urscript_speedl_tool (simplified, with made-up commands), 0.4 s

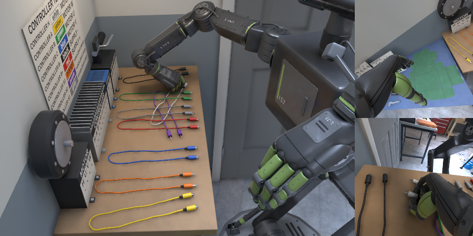R -29 778 1190, 13 91 40, 95 0 -30, 2, tips 18 34 106, 19 58 108, 6 45 63, -10 42 57, -22 41 51. L 167 402 336, 0 100 0, 96 0 26, 96, tips 15 12 123, 21 -106 124, 4 -106 125, -13 -107 122, -28 -104 102. Base. Camera 1634, -1 63 78, 100 2 0

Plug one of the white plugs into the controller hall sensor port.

right: speedl(in_tool([0.021, -0.004, -0.150, 0.17, 0.00, -0.20]), a=5)
right: rq_move(255)
right: set_thumb([0.000, 0.010, -0.005])
right: set_index([0.003, -0.013, -0.006])
right: set_middle([0.000, 0.000, 0.000])
right: set_ring([0.001, 0.004, -0.002])
right: set_little([0.000, 0.000, 0.000])
left: speedl(in_tool([0.001, -0.001, 0.000, 0.00, 0.00, 0.00]), a=5)
left: rq_move(0)
left: set_thumb([0.000, 0.000, 0.000])
left: set_index([0.000, 0.000, 0.000])
left: set_middle([0.000, 0.000, 0.000])
left: set_ring([0.000, 0.000, 0.000])
left: set_little([0.000, 0.000, 0.000])
set_base([0.000, 0.000, 0.000])
